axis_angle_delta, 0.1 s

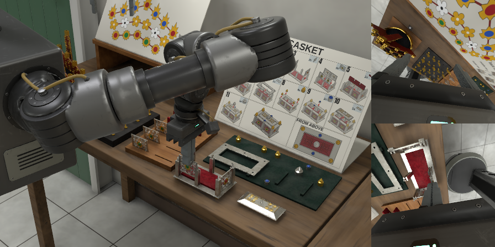R 406 -211 77, 0 0 -100, -97 -22 0, 1. L 535 318 288, 0 0 -100, 64 -77 0, 110. Base. Camera -223 -975 788, 54 66 -52, 78 -63 1

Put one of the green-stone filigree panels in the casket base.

right position: 0.0 0.0 -0.5; gripper: 0.0
left position: 0.0 0.0 0.0
base: 0.0 0.0 0.0
